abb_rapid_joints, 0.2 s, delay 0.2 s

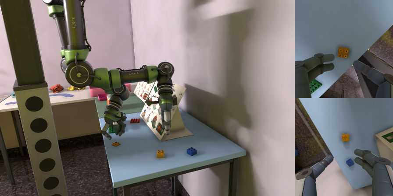R joints 16 -10 101 -39 -102 -78, 347 -369 141, 0 0 -100, 54 84 0, 52, tips 0 -35 145, 12 34 147, -12 34 146. L joints -58 1 72 41 -84 70, 198 -114 41, -3 -1 -100, -94 -35 3, 40, tips 0 29 130, 12 -28 130, -12 -28 130. Torso joints 830. Base. Camera -111 -1032 492, 47 84 -26, 86 -50 -6
T_ROB_R: MoveAbsJ [16.2,-9.8,101.0,-38.9,-101.6,-77.9], vmax, fine, tool0;
T_ROB_R: g_MoveTo 51.5;
T_ROB_R: Set_thumb [0.0,-34.8,145.5];
T_ROB_R: Set_index [11.5,33.7,146.5];
T_ROB_R: Set_middle [-11.5,33.9,146.5];
T_ROB_L: MoveAbsJ [-58.2,0.9,72.3,41.1,-84.5,70.5], vmax, fine, tool0;
T_ROB_L: g_MoveTo 39.8;
T_ROB_L: Set_thumb [0.0,28.9,130.0];
T_ROB_L: Set_index [11.5,-28.0,130.5];
T_ROB_L: Set_middle [-11.5,-28.1,130.4];
Set_torso [830.1];
Set_base [0.0,0.0,0.0];

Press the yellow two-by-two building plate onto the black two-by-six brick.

T_ROB_R: Set_index [11.5,34.4,146.6];
T_ROB_R: Set_middle [-11.5,34.3,146.5];
T_ROB_L: MoveAbsJ [-58.3,2.1,70.6,40.7,-85.4,68.9], vmax, fine, tool0;
T_ROB_L: g_MoveTo 39.5;
T_ROB_L: Set_thumb [0.0,28.6,129.9];
T_ROB_L: Set_index [11.5,-27.9,131.1];
T_ROB_L: Set_middle [-11.5,-28.0,131.1];
